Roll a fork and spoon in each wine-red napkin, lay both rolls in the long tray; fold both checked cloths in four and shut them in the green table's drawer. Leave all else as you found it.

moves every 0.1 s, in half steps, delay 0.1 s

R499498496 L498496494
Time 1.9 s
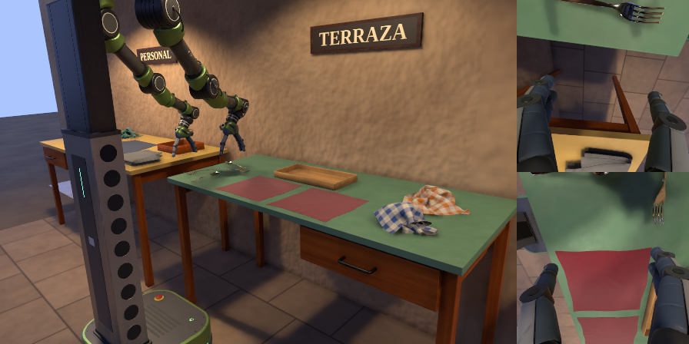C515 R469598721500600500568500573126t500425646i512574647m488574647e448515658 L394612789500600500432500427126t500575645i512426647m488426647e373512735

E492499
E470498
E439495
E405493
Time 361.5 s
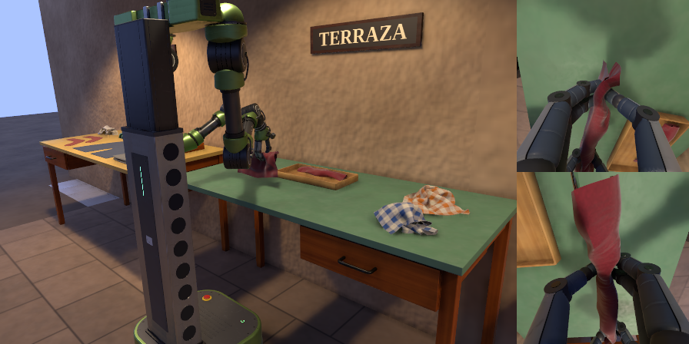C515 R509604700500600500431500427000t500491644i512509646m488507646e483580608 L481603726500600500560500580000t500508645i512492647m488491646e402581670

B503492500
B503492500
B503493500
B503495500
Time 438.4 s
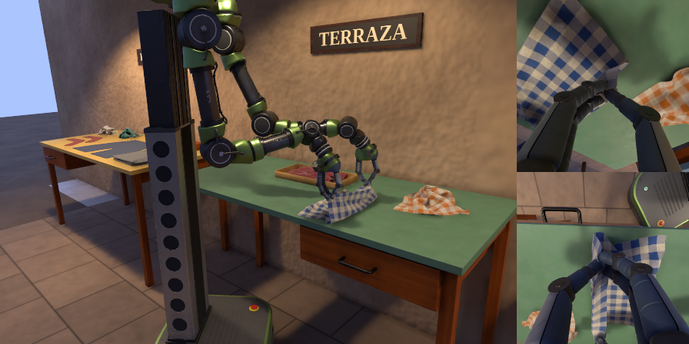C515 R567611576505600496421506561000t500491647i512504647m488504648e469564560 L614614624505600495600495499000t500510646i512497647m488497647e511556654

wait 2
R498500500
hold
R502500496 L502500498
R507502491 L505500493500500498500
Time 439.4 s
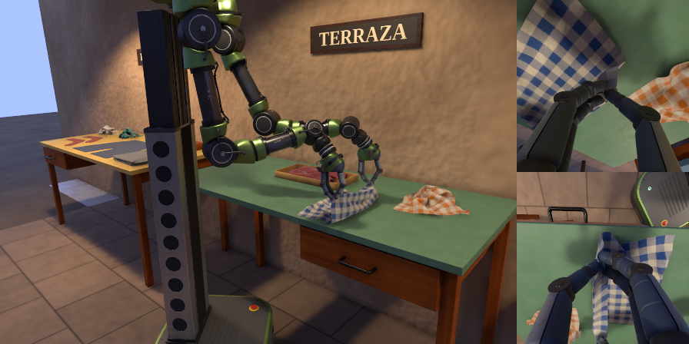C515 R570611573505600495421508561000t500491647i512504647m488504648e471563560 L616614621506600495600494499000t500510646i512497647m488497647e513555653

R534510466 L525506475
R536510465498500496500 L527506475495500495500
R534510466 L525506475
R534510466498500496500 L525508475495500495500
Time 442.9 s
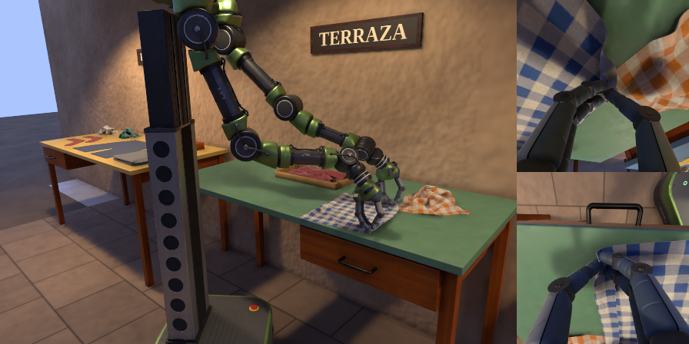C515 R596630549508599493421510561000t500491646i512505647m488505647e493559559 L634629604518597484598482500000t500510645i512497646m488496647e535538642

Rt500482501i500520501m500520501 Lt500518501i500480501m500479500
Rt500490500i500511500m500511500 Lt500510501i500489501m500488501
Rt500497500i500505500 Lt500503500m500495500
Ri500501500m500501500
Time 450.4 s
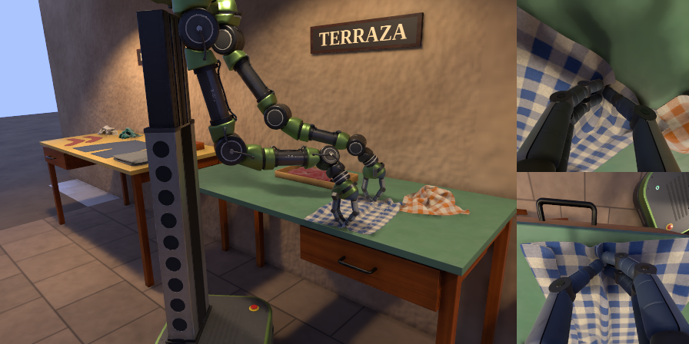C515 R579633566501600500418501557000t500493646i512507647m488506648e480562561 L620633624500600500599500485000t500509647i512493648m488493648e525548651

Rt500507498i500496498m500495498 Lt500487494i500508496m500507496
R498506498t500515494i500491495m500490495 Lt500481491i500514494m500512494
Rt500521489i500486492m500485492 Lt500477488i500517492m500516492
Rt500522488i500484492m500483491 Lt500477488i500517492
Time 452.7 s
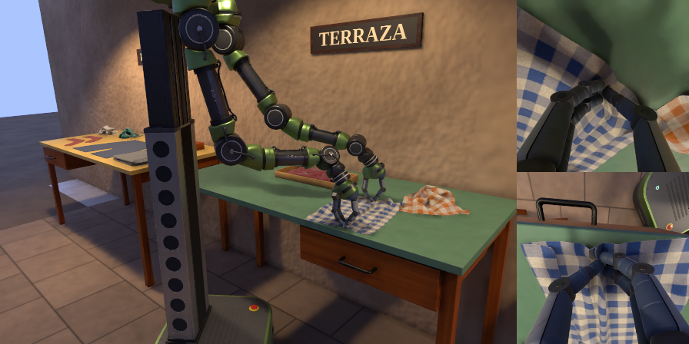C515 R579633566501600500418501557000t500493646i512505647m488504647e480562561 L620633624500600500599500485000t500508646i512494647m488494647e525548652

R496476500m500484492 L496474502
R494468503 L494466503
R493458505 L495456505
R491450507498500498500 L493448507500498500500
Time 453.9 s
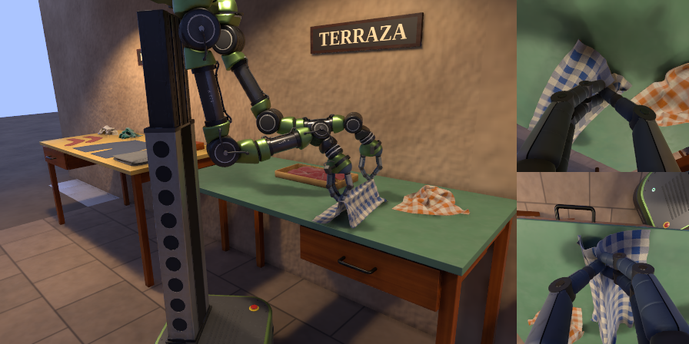C515 R574610570505600495419507558000t500493646i512505647m488504647e474563560 L617610628501600499599499488000t500505646i512495647m488495647e516554655

R465434530493502493500 L471434530496492498500
R464436533493502491500 L469436530496490497500
R462438535491500491500 L467438530496490497500
R460440535491500491500 L468440532498490496500
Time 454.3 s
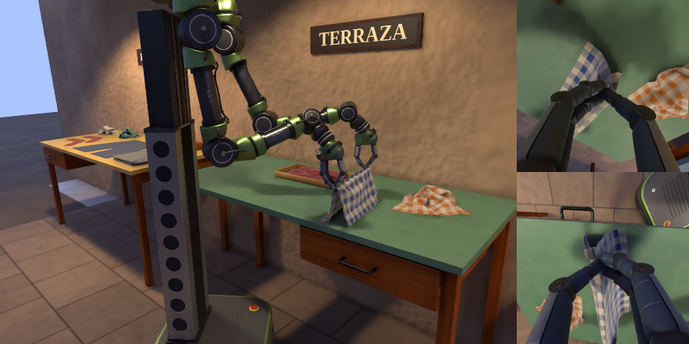C515 R569599574510599491420513559000t500493646i512505647m488504647e470564560 L613599633502600497600498493000t500505646i512495647m488495647e511556657

R458446537493500491500 L466444534498490496500
R456454539495500491500 L462452537496490497500
R451466542499498490500 L457464541496488497500
R447474547501496490500 L451474546496486497500
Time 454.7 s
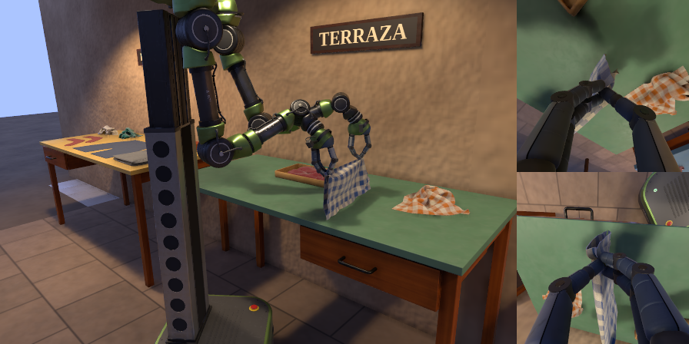C515 R563590580515598487421520558000t500493646i512505647m488504647e467564560 L608590638505600496600495498000t500505646i512495647m488495647e506558660

R443484549501492490500 L447484549496484497500
R440490552501492490500 L446488551496484497500
R440494552503492490500 L446492551496484497500
R439494550503492490500 L446494551496484498500
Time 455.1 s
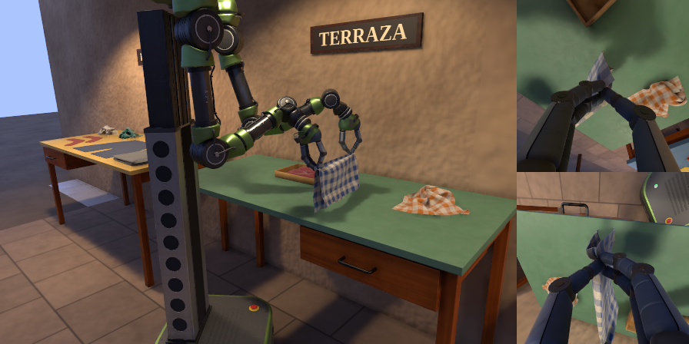C515 R555586588522597488420525555000t500493646i512505647m488504647e462564557 L600586645507599493600493507000t500505646i512495647m488495647e498561663

R445494547503492492500 L449496546496486498500
R450496540503492492500 L455496542496486498500
R462496533503494494500 L466496532498490498500
R472498521 L477498523498492498500
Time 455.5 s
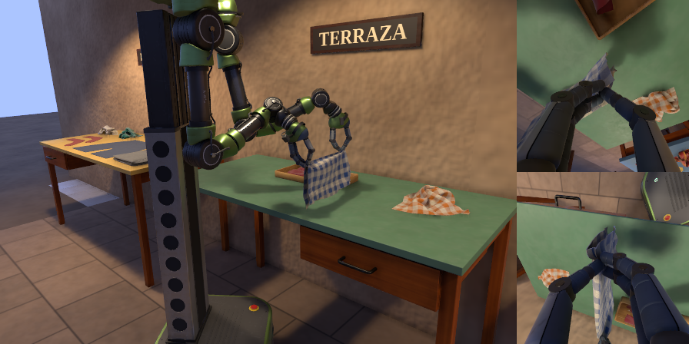C515 R546585596528596490420529552000t500493646i512505647m488504647e458564554 L592585653509599491599492515000t500505646i512495647m488495647e489563665

R483500512502498498500 L485498512
hold
R496500500 L498498502
hold
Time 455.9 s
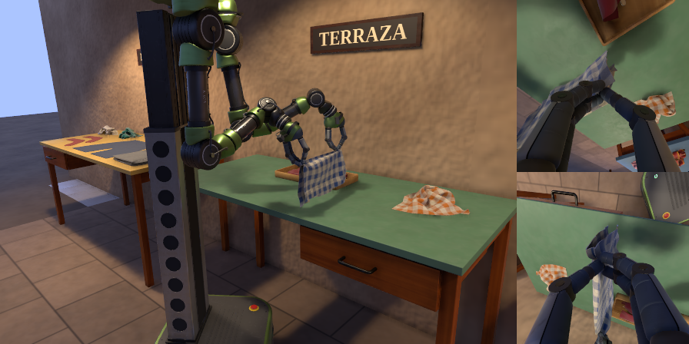C515 R543585599530595491419530551000t500493646i512505647m488504647e457564552 L588585656510599490598492518000t500505646i512495647m488495647e486563666

hold
hold
hold
hold
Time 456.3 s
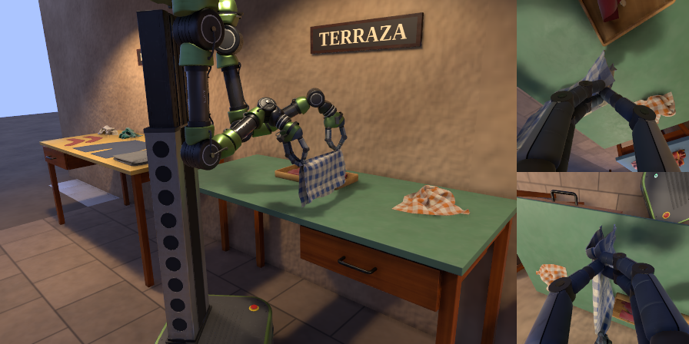C515 R543585599530595492419530551000t500493646i512505647m488504647e457564552 L588585656510599490598492518000t500505646i512495647m488495647e486563666

hold
hold
hold
hold
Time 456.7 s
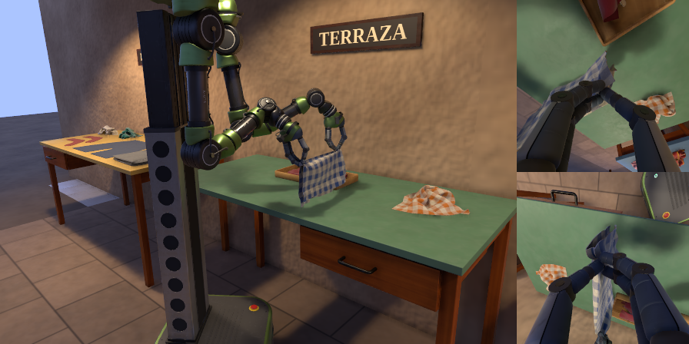C515 R543585599530595492419530551000t500493646i512505647m488504647e457564552 L588585656510599490598492518000t500505646i512495647m488495647e486563666

hold
hold
hold
hold
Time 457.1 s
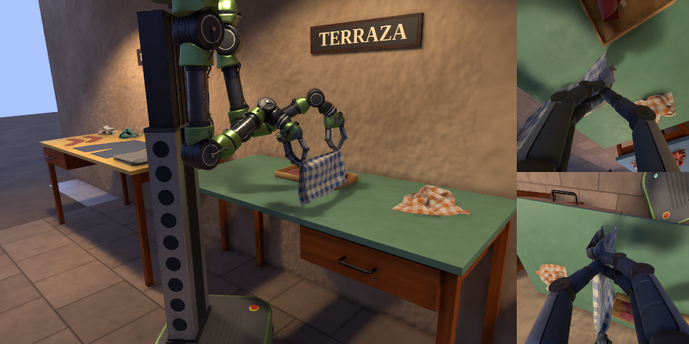C515 R543585599530595492419530551000t500493646i512505647m488504647e457564552 L588585656510599490598492518000t500505646i512495647m488495647e486563666

hold
hold
hold
hold
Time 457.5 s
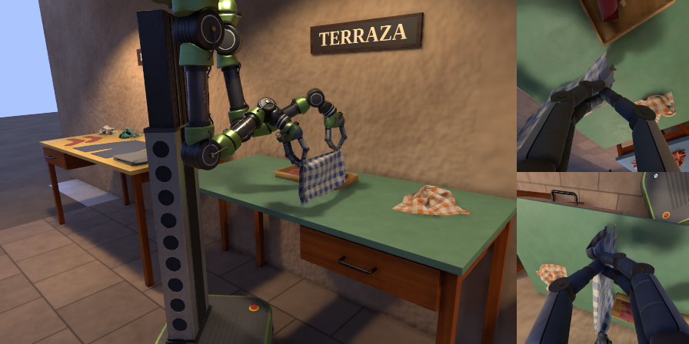C515 R543585599530595492419530551000t500493646i512505647m488504647e457564552 L588585656510599490598492518000t500505646i512495647m488495647e486563666

hold
hold
hold
hold
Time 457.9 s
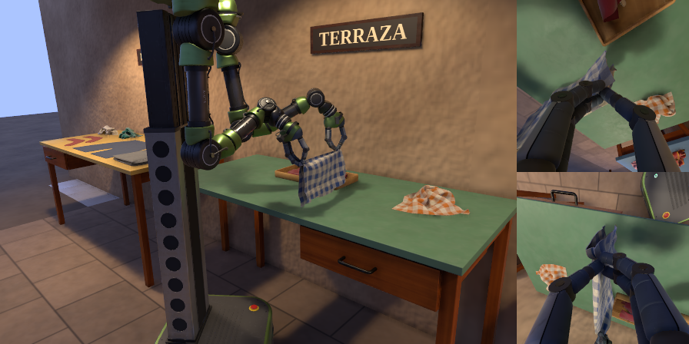C515 R543585599530595492419530551000t500493646i512505647m488504647e457564552 L588585656510599490598492518000t500505646i512495647m488495647e486563666

hold
hold
hold
hold
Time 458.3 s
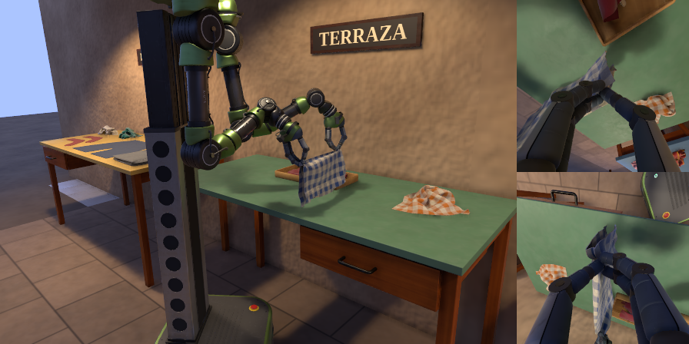C515 R543585599530595492419530551000t500493646i512505647m488504647e457564552 L588585656510599490598492518000t500505646i512495647m488495647e486563666

hold
hold
R502502496 L504502498
R505506493500502502500 L507506493502502500500
R512512486500502504500 L514512486502504500500
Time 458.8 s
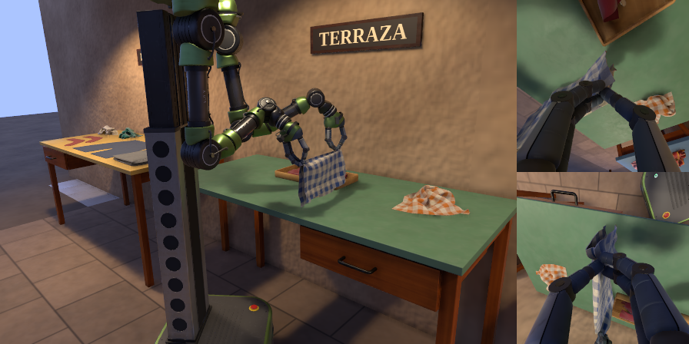C515 R543585599530595492419530551000t500493646i512505647m488504647e457564552 L589585656510599490598492518000t500505646i512495647m488495647e486563666

R520518480501504506500 L522516481502506500500
R527524473499504508500 L529522474502508500500
R532528468499504508500 L534528468502510500500
R534530466499504510500 L536530465502510500500
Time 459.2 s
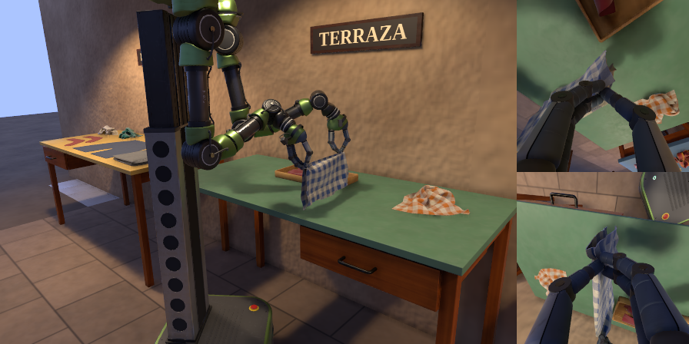C515 R546588596526596491419527553000t500493646i512505647m488504647e458564553 L592588653509599491599492515000t500505646i512495647m488495647e488563665

R534532466501506510500 L538532465502510500500
R536532465501506508500 L538532465502510500500
R536534463501506508500 L536534465502510500500
R536534463501504506500 L536534465502510498500
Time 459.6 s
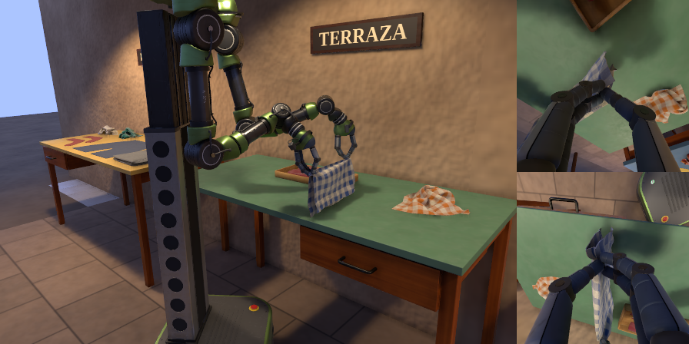C515 R552594591521597491420523555000t500493646i512505647m488504647e459564555 L598593648508599492599492509000t500505646i512495647m488495647e493562664

R534536466501504506500 L534536466502510498500
R534536466501504506500 L534536466502510498500
R534536466501504506500 L534536466502510500500
R534536466499504506500 L534534468502510500500
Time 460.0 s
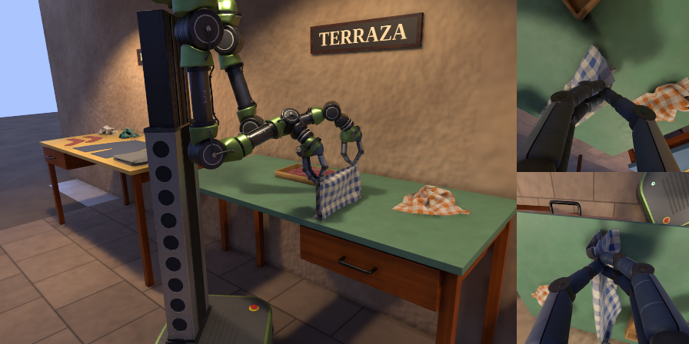C515 R558599586517598491420519557000t500493646i512505647m488504647e461564557 L604599642508599492600492503000t500505646i512495647m488495647e497561663

R534536466499504506500 L534534468502510500500
R534538466501504506500 L532534468500510498500
R534536466501504506500 L532536468500510498500
R534536466500504504500 L532536468500510498500
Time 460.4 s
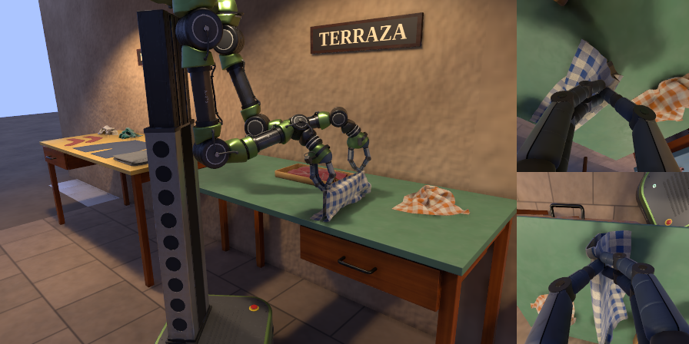C515 R563605581513599491421516559000t500493646i512505647m488504647e464564559 L609605637508599492600492497000t500505646i512495647m488495647e503560661

R534536466500504504500 L532536468502510500500
R534536466500504502500 L532536468502510498500
R532536468500504502500 L532536468500510498500
R530538468 L533536470500508496500
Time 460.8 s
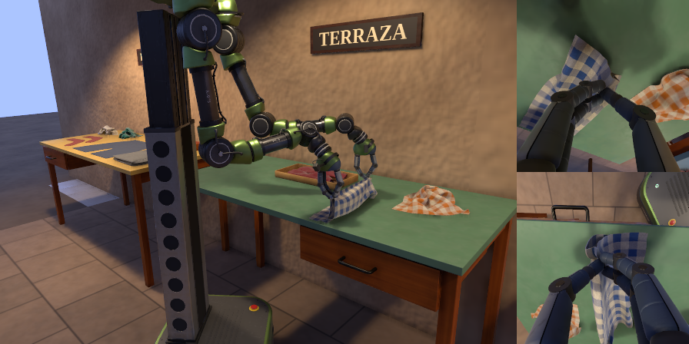C515 R569611575511599491422514560000t500493646i512505647m488504647e468564560 L615612632508599493599492492000t500505646i512495647m488495647e509557659

R531536470500504500500 L531536470498508496500
R531536470 L531536470500508496500
R530536468 L531536470500508496500
R531536470500502498500 L531534470500508496500
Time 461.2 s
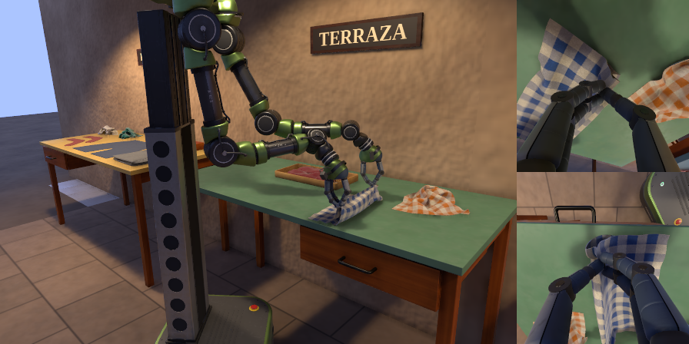C515 R575618570510599491423514562000t500493646i512505647m488504647e472563561 L621618627509599492599490487000t500505646i512495647m488495647e514555656

R529536470 L529534470498508496500
R527534473500502498500 L527532473
R523530475 L523530477498506496500
R520526480498502498500 L520526481
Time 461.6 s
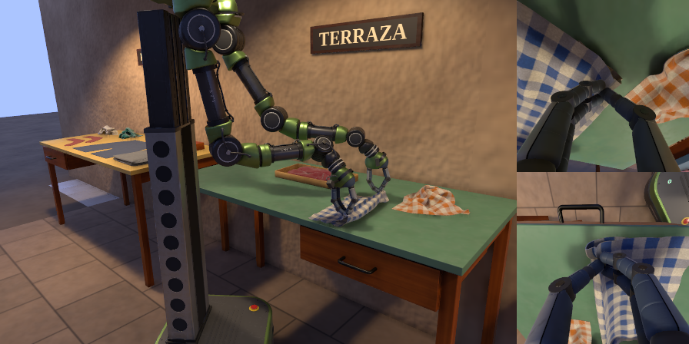C515 R580624566510599491423514563000t500493646i512505647m488504647e476563561 L626624622510599491598489483000t500505645i512495647m488495647e521551654

R516524484 L516524484498504496500
R514522486498500496500 L514520484498504496500
R512520486498500496500 L512522484
R511520489 L510518487500502496500
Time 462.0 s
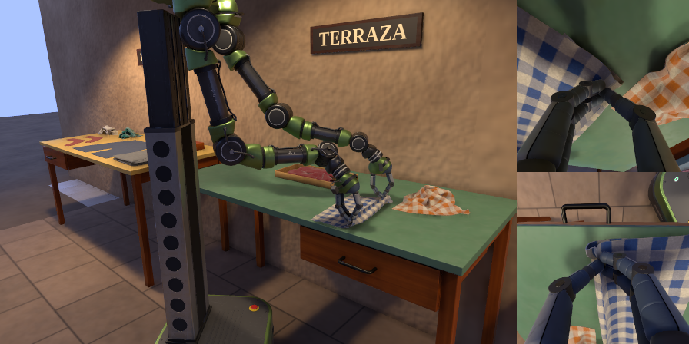C515 R583628563511599489424516563000t500493646i512505647m488504647e479562561 L629628619511599489597487481000t500505645i512495647m488495647e526548652

R509516489498500498500 L509516489500502496500
R507512491498500498500 L505510491
R503508494 L503508494
hold
